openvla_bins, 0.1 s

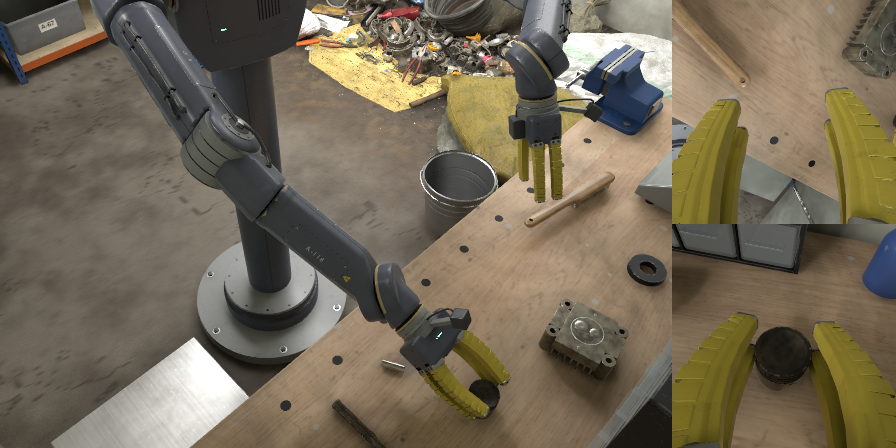R 244 276 949, 71 70 -7, -63 59 -51, 47. L 378 -70 1104, 19 85 49, 2 49 -87, 71. Camera 1824, 0 -66 -75

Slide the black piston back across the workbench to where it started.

131 132 126 129 130 130 102 128 128 128 128 128 128 163
